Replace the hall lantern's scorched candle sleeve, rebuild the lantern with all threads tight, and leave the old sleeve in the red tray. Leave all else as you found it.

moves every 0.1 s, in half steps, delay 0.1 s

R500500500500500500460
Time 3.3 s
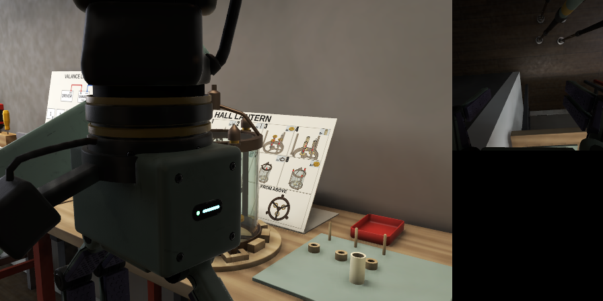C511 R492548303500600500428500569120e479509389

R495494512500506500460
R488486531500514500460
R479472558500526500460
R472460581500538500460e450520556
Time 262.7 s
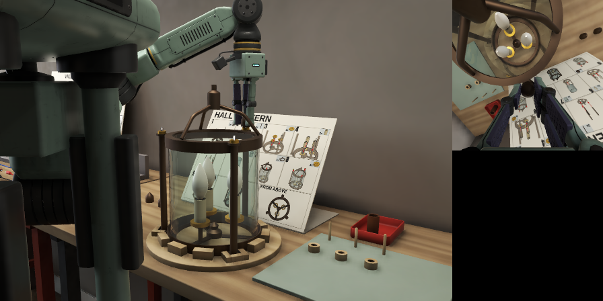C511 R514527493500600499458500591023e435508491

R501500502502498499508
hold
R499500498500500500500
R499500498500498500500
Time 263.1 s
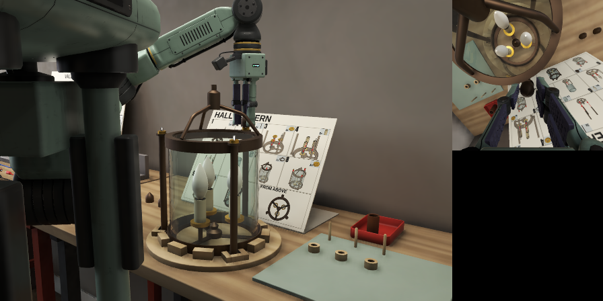C511 R514527493500600500457500590031e434508491

R500500500500462500500e491482490
R500500500500418500500
R500498500500390500500
R500498500500384500500
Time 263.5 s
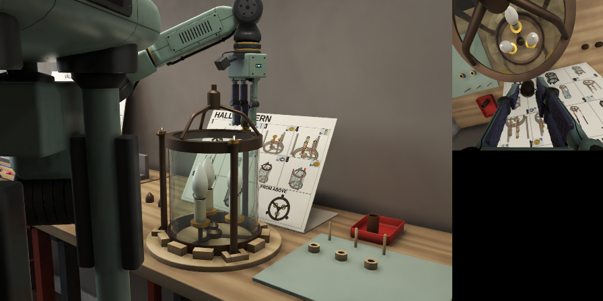C511 R514527493500600500434500575031e433504489

R500500500500382500500e489474482
R500500500500384500500e494492493
R500500500499384498500e498500501
R501500502500382500500e499504502
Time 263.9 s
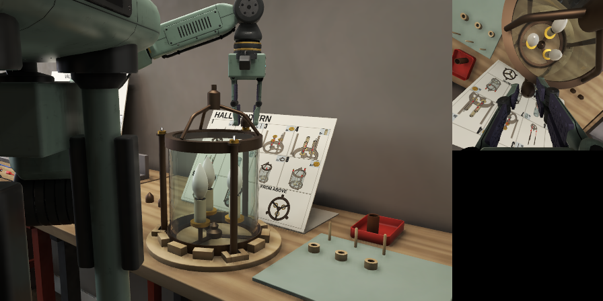C511 R514527493500600500400500503031e431499486

R498500501500384500500e498498499
R500500500500380500500e500500500
R500500500500384500500e499498498
R500500500500384500500e499498498
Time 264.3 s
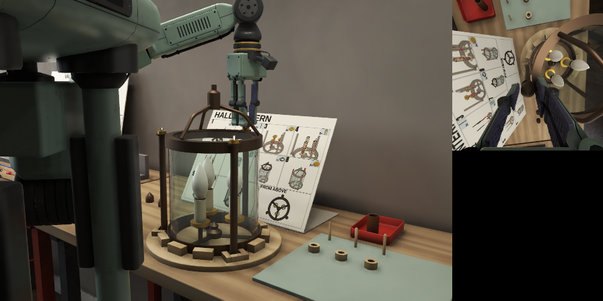C511 R514526493500600500432500426031e431499486

R500500500500384500500e500500500
R500500500500382500500e501504504
R500500500500382500500e501502502
R500500500500382500500e501502502
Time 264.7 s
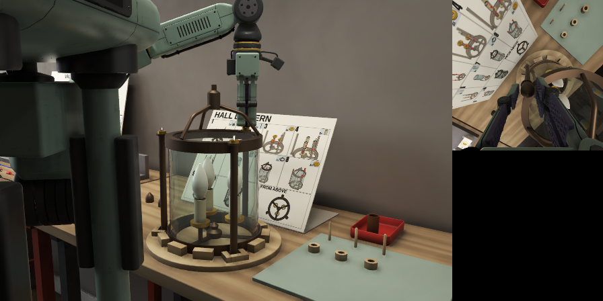C511 R514526493500600500508500400031e431499486

R500500500500382500500e499496496
R500500500500382500500e502500499
R500500500501384502500e499498498
R500500500500382500500e499496498
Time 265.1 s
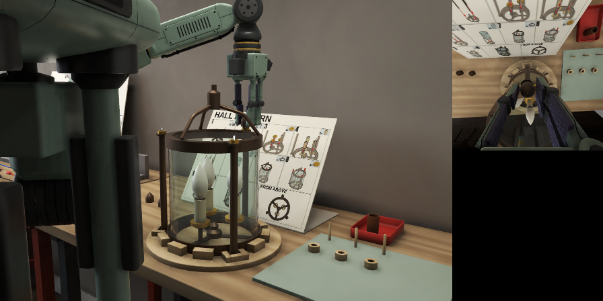C511 R514527493500600500580500440031e431499486

R500500500500384500500e500500500
R500500500500382500500e501504504
R500500500500382500500e502502501
R500500500500382500500e501502502
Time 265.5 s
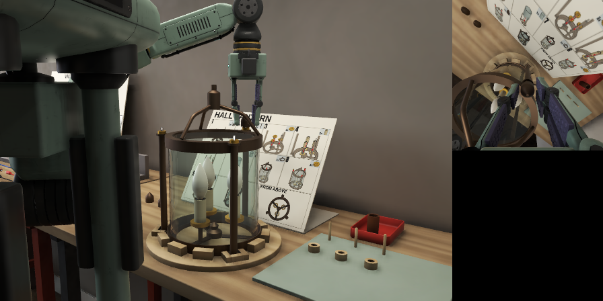C511 R514526493500600500598500518031e431499486

R500500500500382500500e499494496
R500500500500386500500
R500500500500418500500e494480485
R500498500500468500500
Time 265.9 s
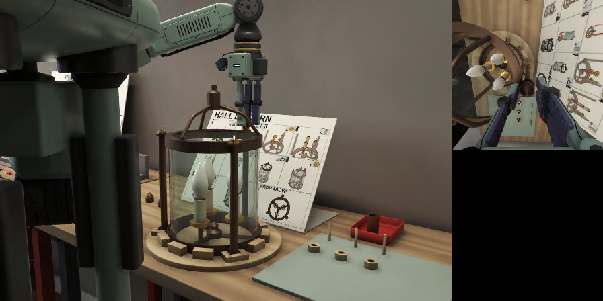C511 R514527493500600500551500586031e430497484

hold
hold
R499500498500500500488
hold
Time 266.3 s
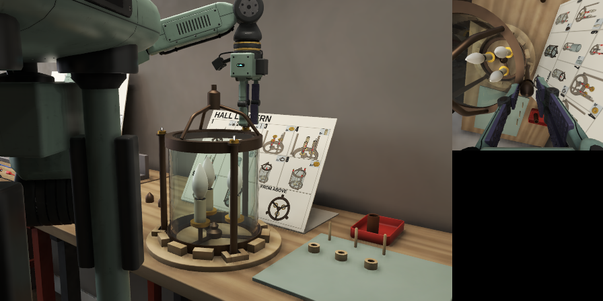C511 R514526493500600500538500592031e430496484

hold
hold
hold
R501500502500500500495
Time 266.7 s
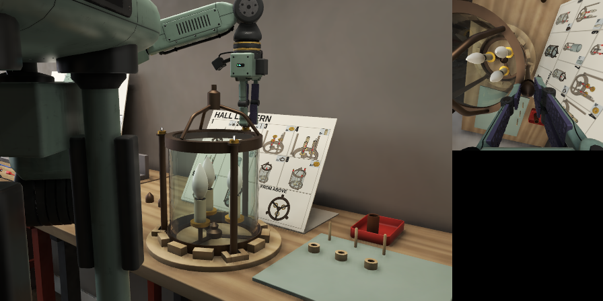C511 R514526493500600500538500592024e430496484

R501500502500504500500
R501500502500538500500
R501500502500582500500
R501500502500610500500
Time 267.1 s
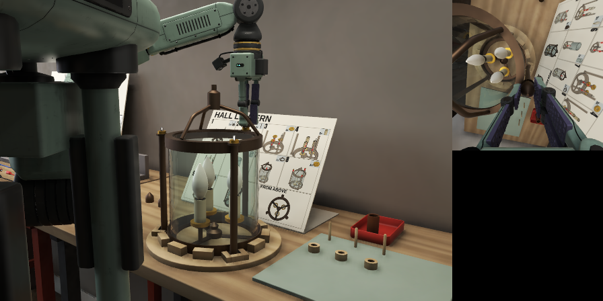C511 R514526493500600500547500588023e430497484

R501500502500618500500
R501500502500616500500e518544526
R501500502499620498500e514536521
R501500502499618498500e507518510
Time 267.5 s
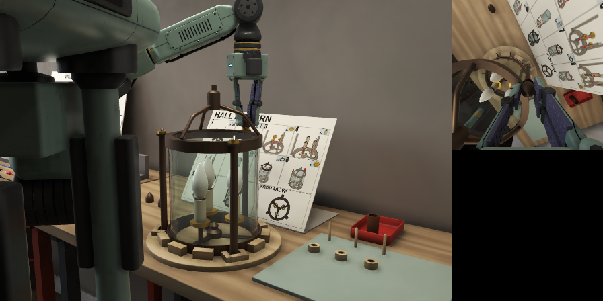C511 R514526493499600500596501528023e433505489

R500500500500618500500e502504501
R502500499500618500500e500500500
R502500499500618500500e500500500
R500500500500614500500e500500500
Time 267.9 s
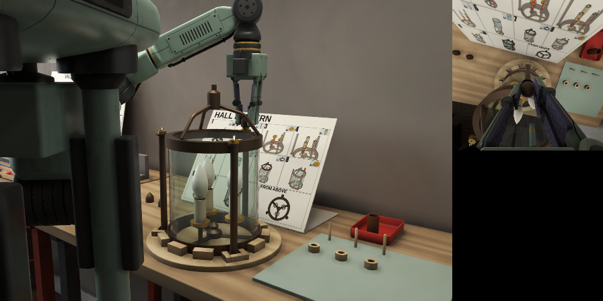C511 R514526493500600500584500446023e434507490

R500500500500618500500e500502500
R500500500500618500500e500500500
R500500500500618500500e500500500
R500500500500616500500e500500500
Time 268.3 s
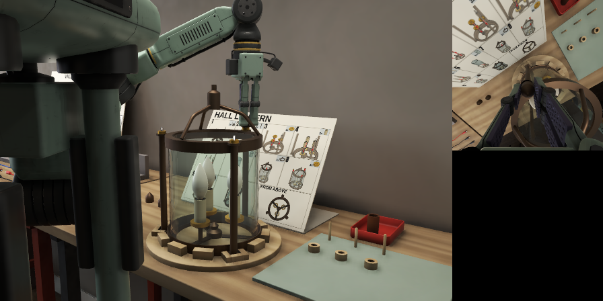C511 R514527493500600500517500401023e434507491

R500500500498618501500e500500500
R500500500498618501500e500500500
R500500500500618500500e500500500
R500500500500618500500e500500500
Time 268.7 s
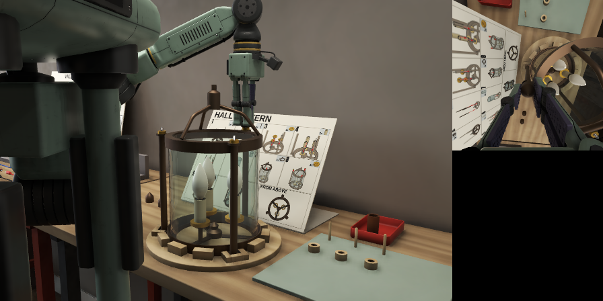C511 R514527493500600500439500421023e434507491

R500500500500618500500e500500500
R500500500500616500500e500500500
R500500500500616500500e500500500
R500500500500618500500e500500500
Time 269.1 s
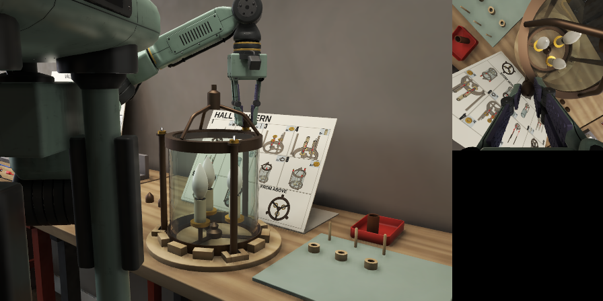C511 R514527493500600500400500493023e434507491

R500500500500618500500e500500500
R500500500500618500500e500500500
R500500500500616500500e500500500
R501500502500578500500
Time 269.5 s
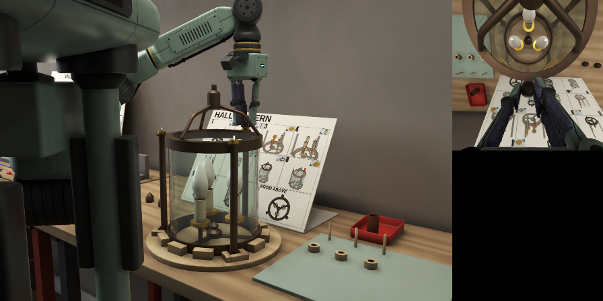C511 R514527493500600500428500570023e434507491

R501500502500536500500
hold
hold
R501500502500498500510
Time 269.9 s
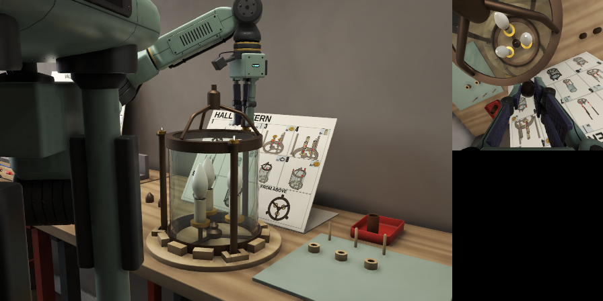C511 R514527493500600500458500591023e435508491

R501500502500498500508
hold
hold
R499500498500496500500
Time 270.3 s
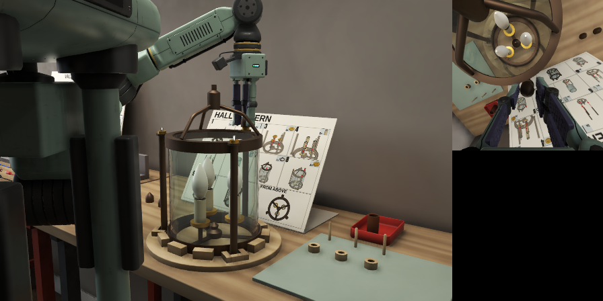C511 R514527493500600500457500590031e435508491

R499500498500462500500e489482491
R500500500500418500500
R500500500500390500500
R500500500500382500500
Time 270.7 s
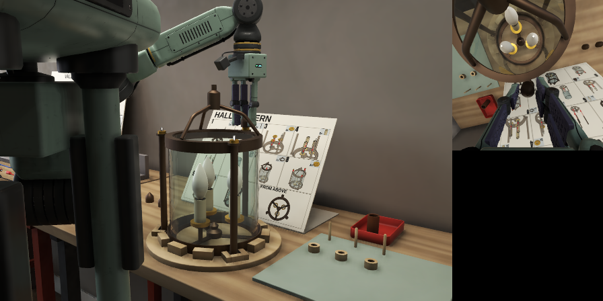C511 R514527493500600500435500576031e433505489

R500500500500382500500e489474482
R500498500500382500500e492482488
R501500502500384500500e497496497
R501500502500382500500e501506504
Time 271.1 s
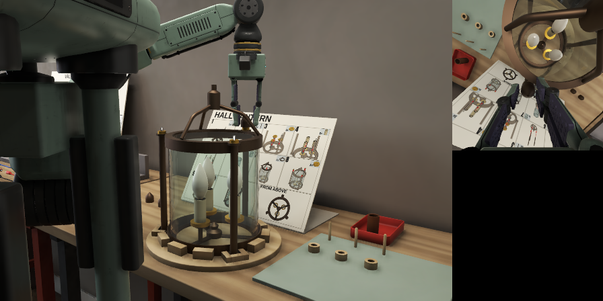C511 R514527493500600500400500502031e431499486

R500500500500384500500e501504502
R500500500500382500500e501502502
R500500500502384499500e498498501
R500500500500384500500e498498499
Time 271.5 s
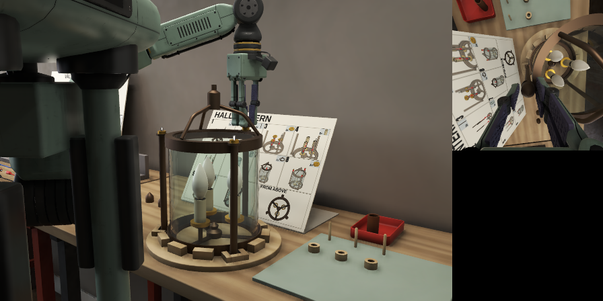C511 R514527493500600500432500426031e431499486

R498500501500382500500e500500500
R500500500500382500500e499496496
R500500500500382500500e502500499
R500500500500384500500e504506505
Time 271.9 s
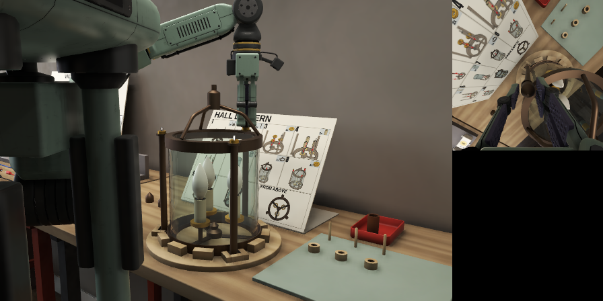C511 R514527493500600500509500400031e430499486

R500500500500382500500e501502502
R500500500500384500500e500500500
R499500498500386500500e499498498
R500500500500384500500e499498498
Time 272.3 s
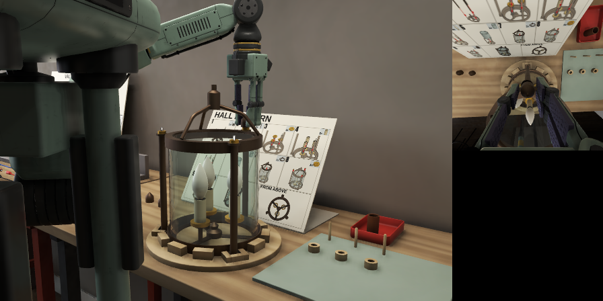C511 R514527493500600500580500440031e431499486

R500500500500384500500e502500501
R500500500500382500500e503504503
R500500500500382500500e502500501
R500500500500382500500e502502501
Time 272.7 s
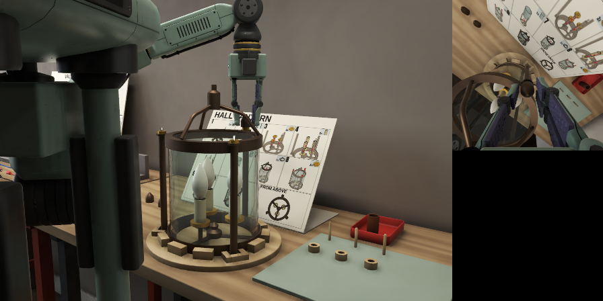C511 R514527493500600500598500518031e431499486

R500500500500384500500e499494496
R500500500500386500500
R500500500500420500500
R499498498500466500500
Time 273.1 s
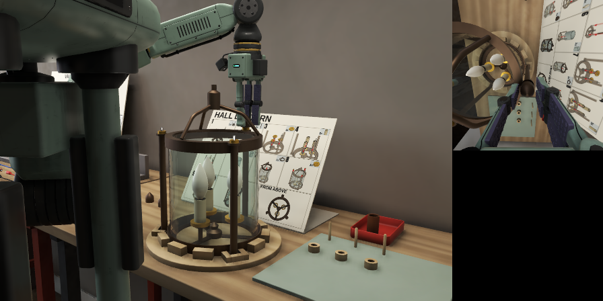C511 R514527493500600500552500585031e430497485

R500500500
hold
R500500500500500500488
R500500500
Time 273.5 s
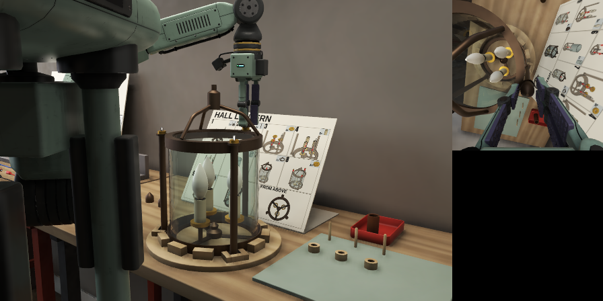C511 R514527493500600500538500592031e430495483

hold
hold
hold
hold
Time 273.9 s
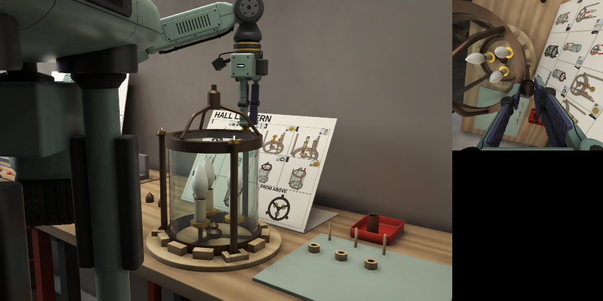C511 R514527493500600500538500592024e430495483

R500500500500504500495
R500500500500538500500
R500500500500582500500e512536526
R500500500498610501500
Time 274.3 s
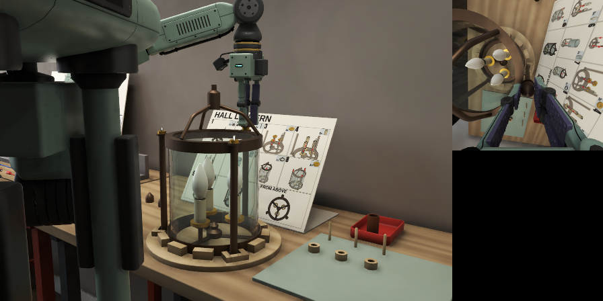C511 R514527493500600500554500584023e430496484

R501500502498614501500
R500500500498616501500
R500500500500618500500
R500500500499616498500e507518510
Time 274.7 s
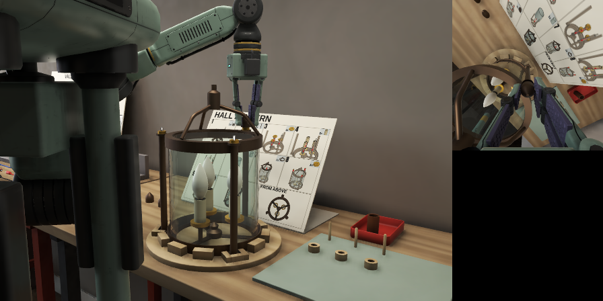C511 R514527493500600500598500518023e433505489

R500500500498618501500e503506503
R500500500500616500500e500500500
R500500500500618500500e500500500
R500500500500616500500e499498498
